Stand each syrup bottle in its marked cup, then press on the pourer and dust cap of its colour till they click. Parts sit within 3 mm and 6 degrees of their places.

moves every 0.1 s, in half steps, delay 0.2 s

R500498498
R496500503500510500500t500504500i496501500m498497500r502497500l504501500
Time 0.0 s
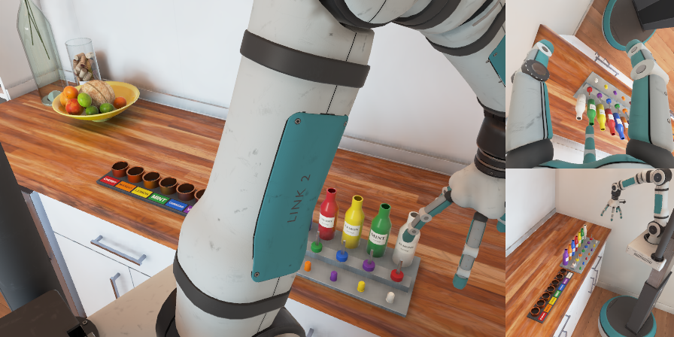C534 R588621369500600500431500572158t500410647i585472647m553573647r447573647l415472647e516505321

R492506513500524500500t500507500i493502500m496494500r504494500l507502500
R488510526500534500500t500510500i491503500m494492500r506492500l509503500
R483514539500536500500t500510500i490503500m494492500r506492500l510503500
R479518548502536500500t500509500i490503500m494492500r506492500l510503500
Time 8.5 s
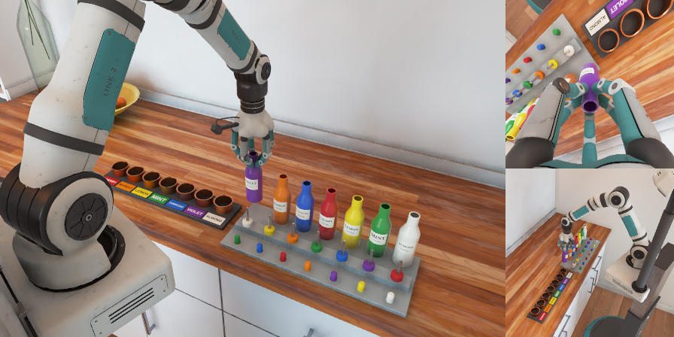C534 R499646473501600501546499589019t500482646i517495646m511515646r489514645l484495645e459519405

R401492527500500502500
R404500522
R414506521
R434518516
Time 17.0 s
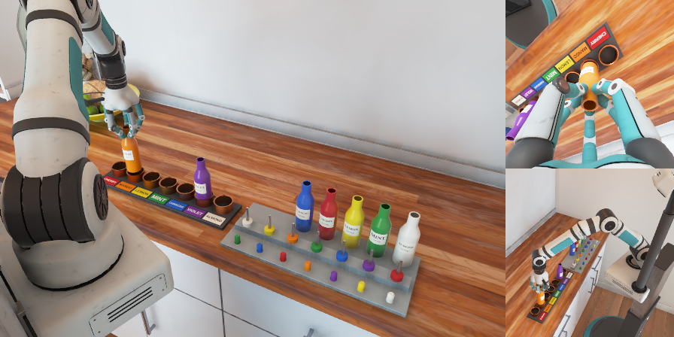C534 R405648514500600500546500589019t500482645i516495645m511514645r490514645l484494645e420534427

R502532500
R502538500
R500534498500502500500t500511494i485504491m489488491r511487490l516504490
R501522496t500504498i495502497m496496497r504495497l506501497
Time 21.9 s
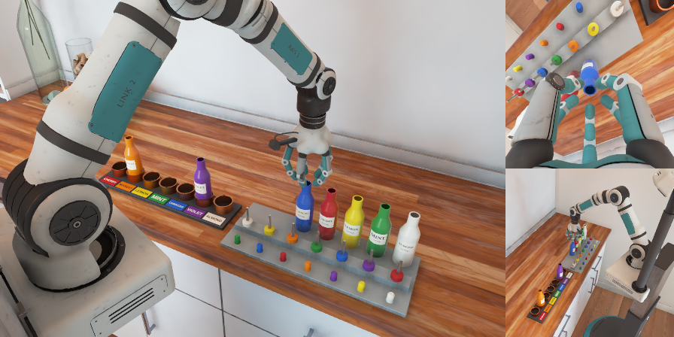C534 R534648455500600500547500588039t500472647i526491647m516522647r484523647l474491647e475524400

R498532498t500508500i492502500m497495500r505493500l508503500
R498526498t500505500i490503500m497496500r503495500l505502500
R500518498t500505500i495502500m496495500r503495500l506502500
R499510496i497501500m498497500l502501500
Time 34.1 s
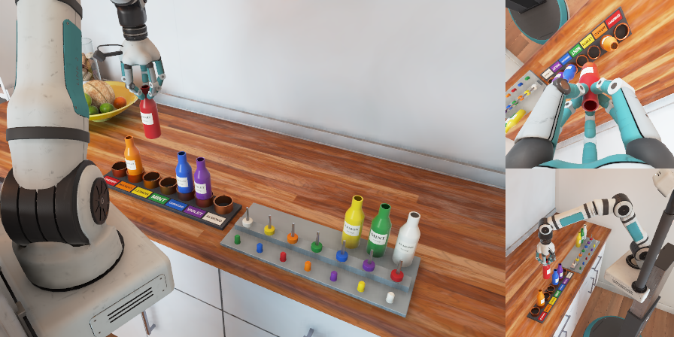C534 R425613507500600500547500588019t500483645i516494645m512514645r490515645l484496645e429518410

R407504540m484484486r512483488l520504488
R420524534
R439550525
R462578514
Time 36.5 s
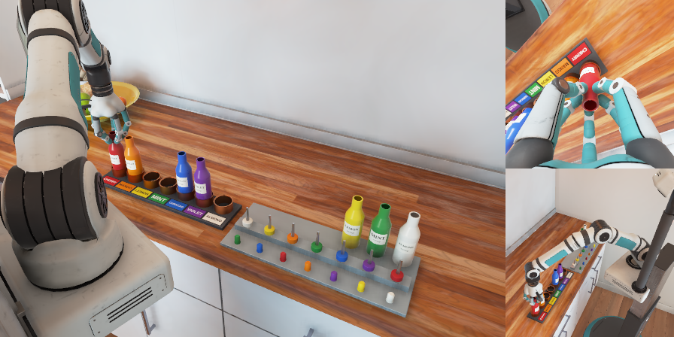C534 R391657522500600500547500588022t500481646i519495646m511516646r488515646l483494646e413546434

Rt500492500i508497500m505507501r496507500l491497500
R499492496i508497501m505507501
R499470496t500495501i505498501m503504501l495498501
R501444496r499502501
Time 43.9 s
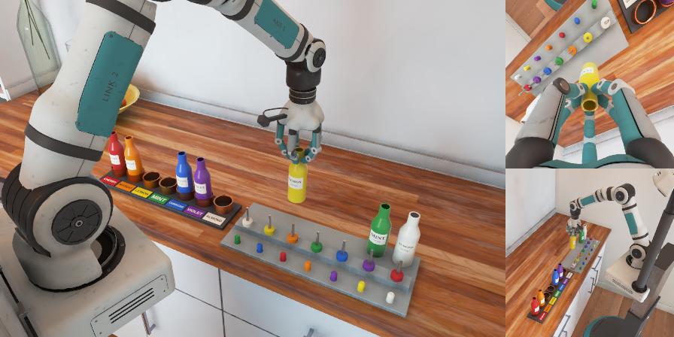C534 R526632458501600500547500588019t500483646i516495645m511514645r489514646l483494646e466517395

R406468538
R406466538
R407466540
R407468540
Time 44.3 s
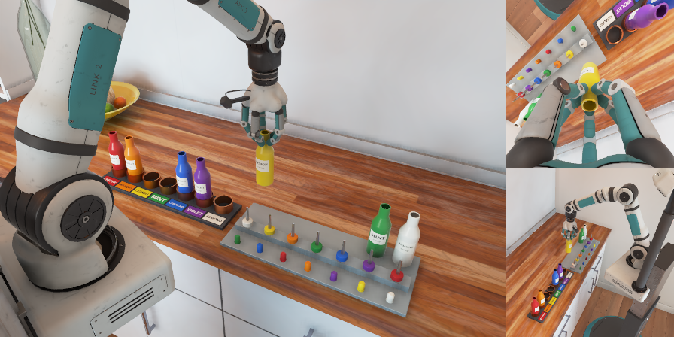C534 R505626467500600500547500588019t500483646i516495645m510514645r489514646l483494646e456513394

R407468540
R407468540
R407470540
R405476540
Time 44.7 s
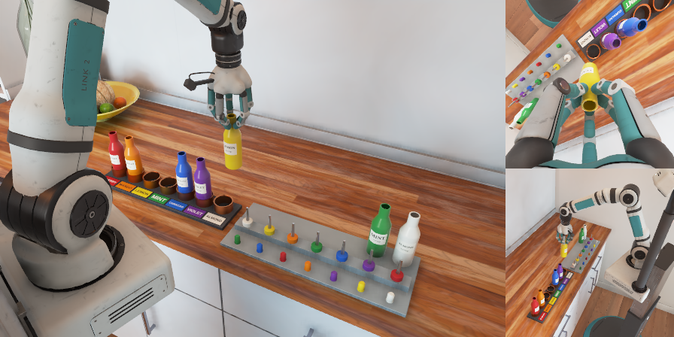C534 R484619477501600500547500588019t500483646i516495645m510514645r489514646l483494646e448510394

R403480540
R403486540
R403490540
R403498540
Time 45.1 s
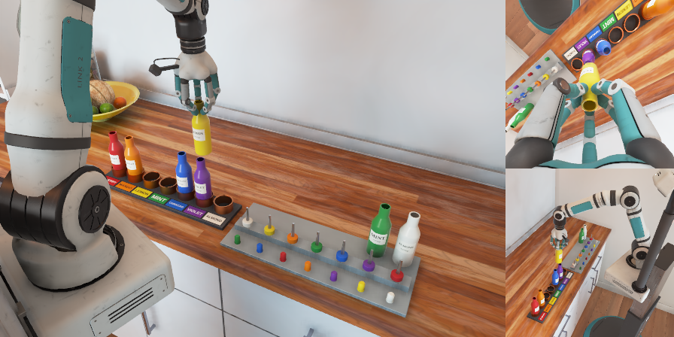C534 R463615487500600500547500588019t500483646i516495645m510514645r489514646l483494646e441510396

R404508538r515483486
R414532535
R424554533
R433572528
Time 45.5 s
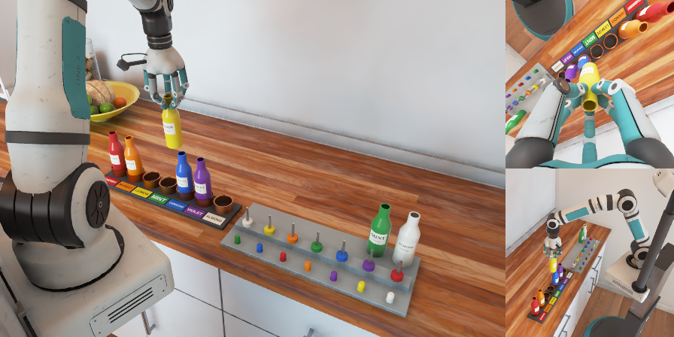C534 R442616497500600500547500588019t500483646i516495645m510514645r490514646l483494646e435513402

R441580523
R446586520
R452584519
R464570513
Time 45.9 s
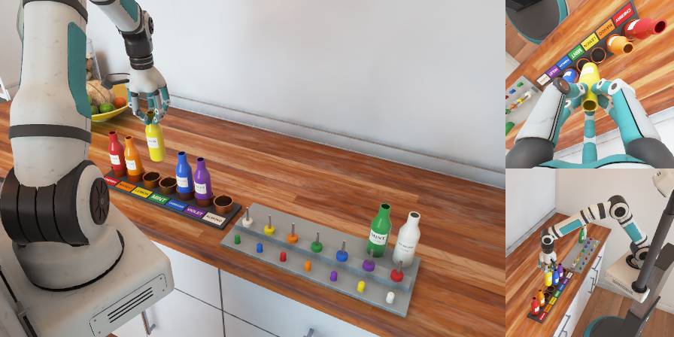C534 R427633504500600499547500588019t500483646i516495645m510514645r490514646l483495646e431520413

R475552508
R488526502
R497506496
hold
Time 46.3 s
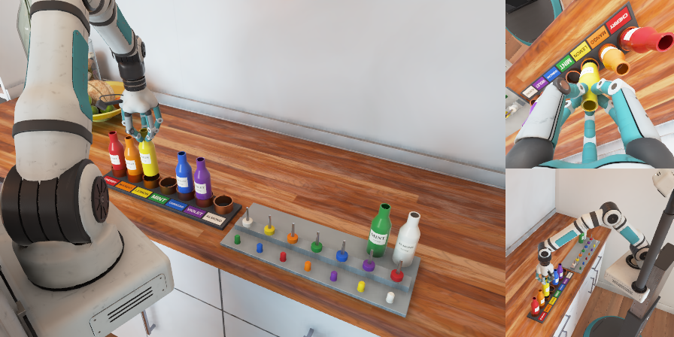C534 R420648507500600500547500588019t500483646i516495645m510514645r490514646l483495646e427527422

hold
R500496498
hold
R499506496
R501522496t501516490
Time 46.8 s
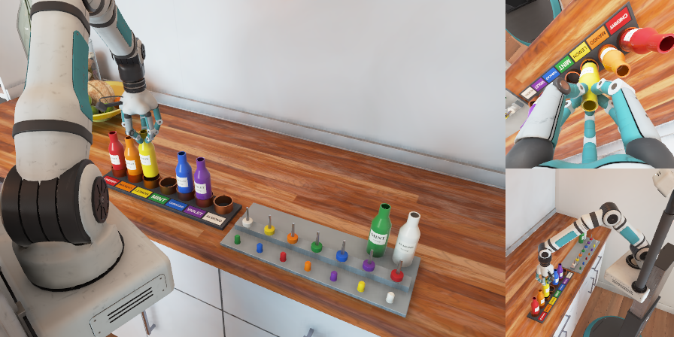C534 R420648507500600500547500588019t500483646i516495645m510514645r490514646l483495646e427528422

R501536496
R500538498
R499530496t500508496i490503495m493492495r508491494l511502495
R499512496t500500501i500500501m500499500r500499500l501500500
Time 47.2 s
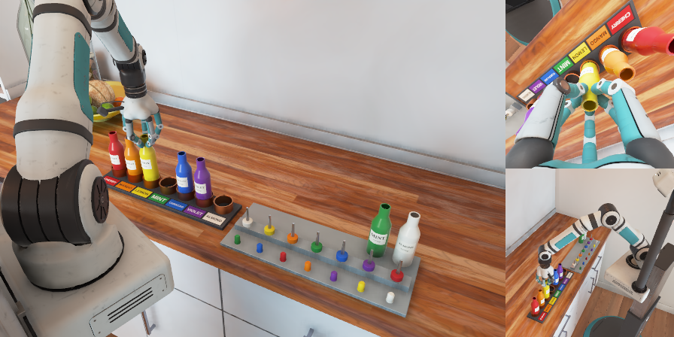C534 R420653507500600500547500588019t500483646i516495645m510514645r490514646l483495646e427530424

R501502496t500499500i501500500m500501500r499500500l499500500
Rr500500499
Rt500500499i500500499m500501499r500501499l500500499
Rt500499499i501500499l499499499
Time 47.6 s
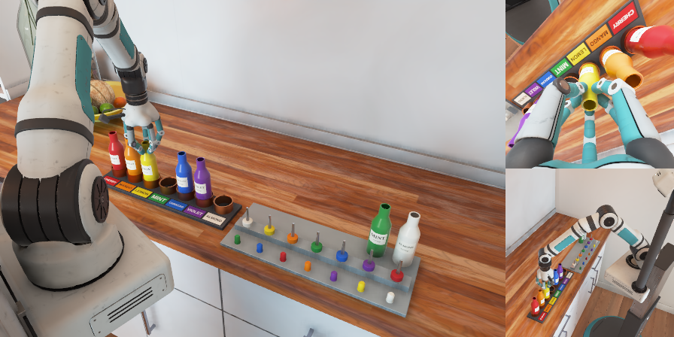C534 R420657507500600500547500588022t500481647i518494646m512515646r489515646l482494646e426532426

Rt500495500i505498500m503504500r497504500l496498500
R499498496t500491500i508497500m505507500r495507500l492497500
R499492496i508497501m504507501r496506501l493498501
R499468496t500496501i505498501m502504501
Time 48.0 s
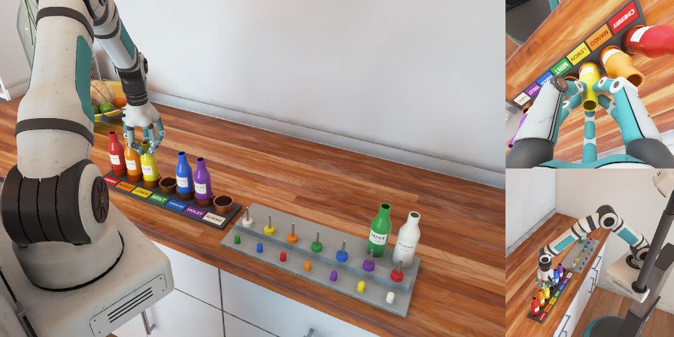C534 R420658507500600500547500588027t500478646i520494645m513517645r487518646l479493646e427532426

R501442496i502499501
R505418495
R517410489
R538426480
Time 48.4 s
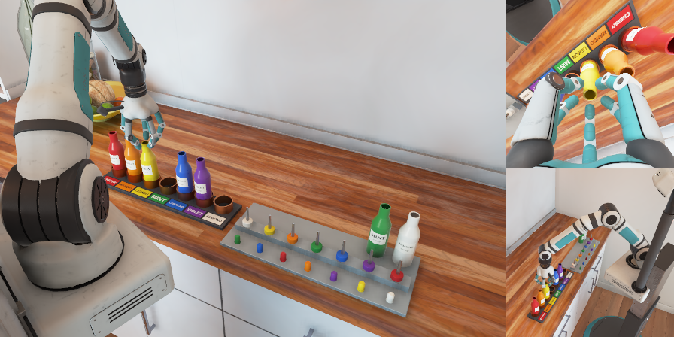C534 R420649507500600500547500588039t500472647i527491646m516522646r484522646l474491646e427529423

R560452469
R581480460
R594496454
R600504451
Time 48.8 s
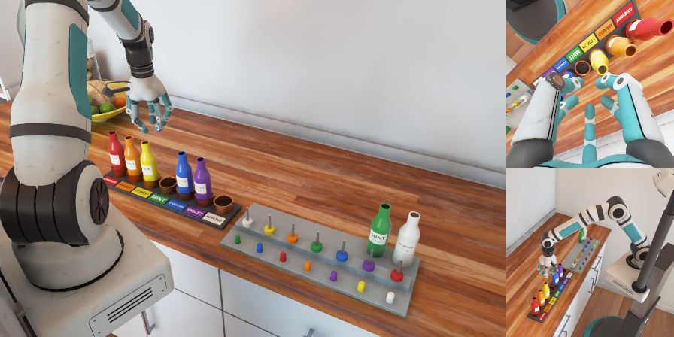C534 R433636501500600500547500588039t500472647i527491647m516522646r484522647l474491646e432520413

R602504449
R602504451
R600504451
R600504451
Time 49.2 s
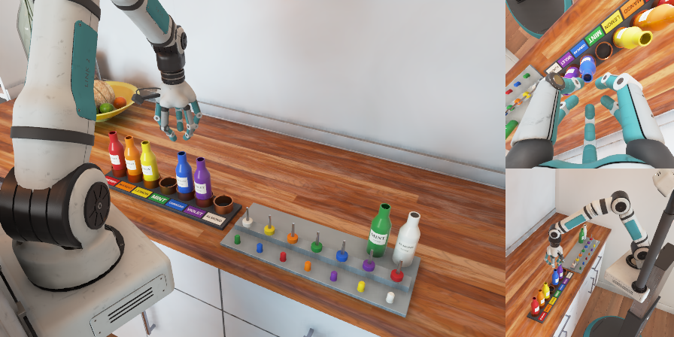C534 R452637492499600500547500588039t500472647i527491647m516522646r484522647l474491646e438517408

R600504451
R600504449
R600504449
R600504451
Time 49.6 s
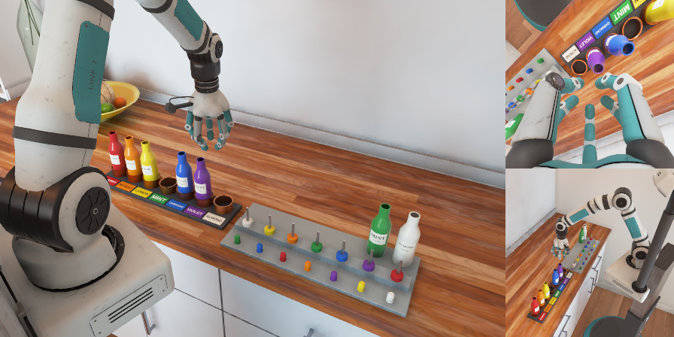C534 R475638481499600500547500588039t500472647i527491647m516522646r484522647l474491646e446515404

R600504451
R602504451
R602504451
R600504451
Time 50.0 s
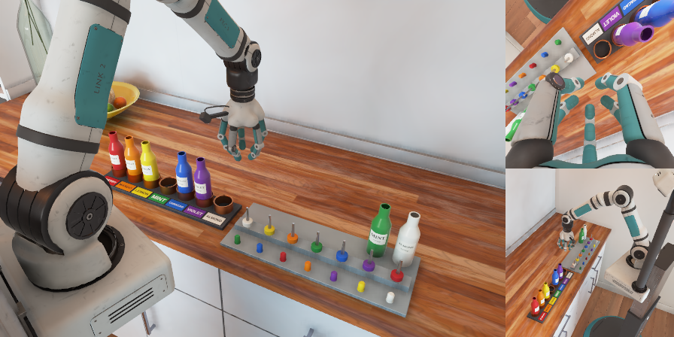C534 R497639471499600500547500588039t500472647i527491647m516522646r484522647l474491646e454515400

R600504451
R600504451
R600504451
R600504451
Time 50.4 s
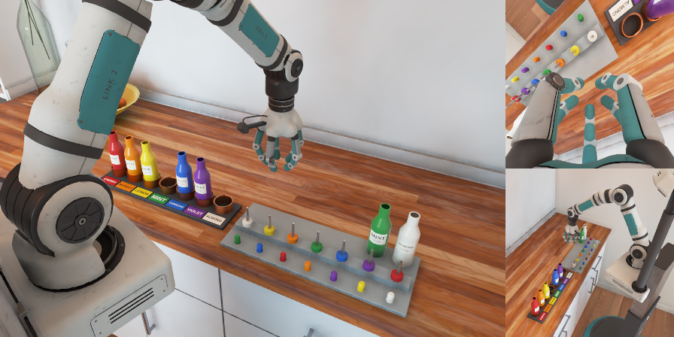C534 R522641459499600500547500588039t500472647i527491647m516522646r484522647l474491646e466518398

R600504451
R600504451
R600504451
R600504451
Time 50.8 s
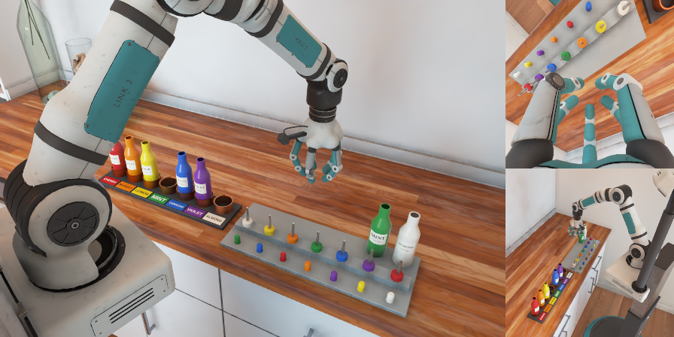C534 R541642450499600500547500588039t500472647i527491647m516522646r484522647l474491646e474522396

R600506451
R596508452
R591512457
R572518465
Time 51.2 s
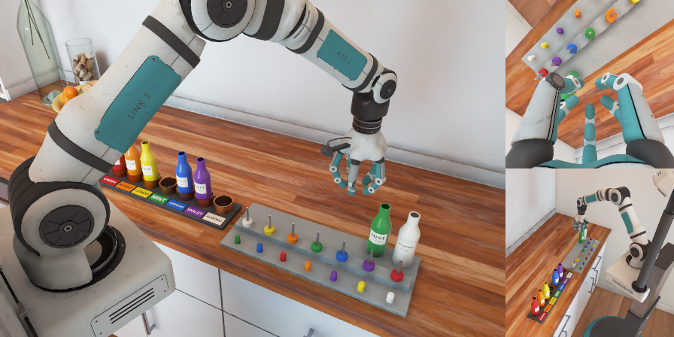C534 R564644439499600500547500588039t500472647i527491647m516522646r484522647l474491646e486530394

R549522475
R522514487
hold
R498496498
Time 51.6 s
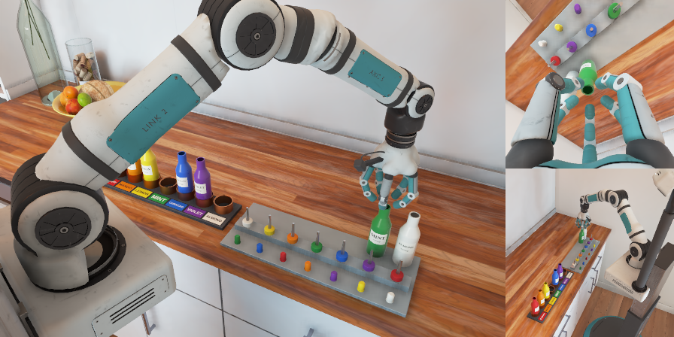C534 R578648432499600500547500588039t500472647i527491647m516522646r484522647l474491646e496539392

hold
R500502498
R498516498
R498528498t500503500i498501500m499499500r501498500l502501500
